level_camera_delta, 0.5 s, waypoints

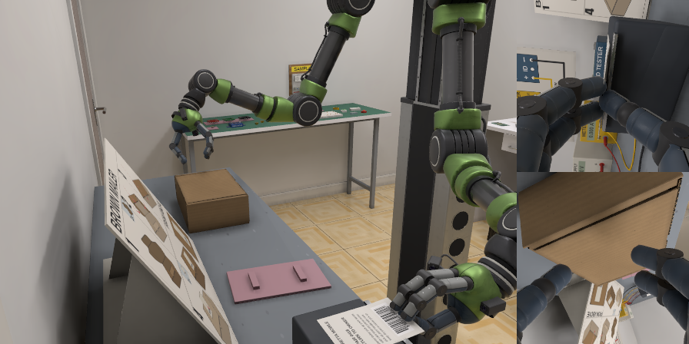R -191 318 1107, 24 74 -63, 97 -23 9, 49, tips 0 -34 145, 12 31 146, -12 33 147. L 188 367 464, -94 0 -34, 0 100 0, 0, tips 0 6 144, 12 -6 146, -12 -6 146. Base. Camera 1376, -1 32 95, 100 4 0

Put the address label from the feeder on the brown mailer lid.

R447499515500500500482t500509500i500491500m500491500 L501442510t500480489i500515492m500517491 B500500500
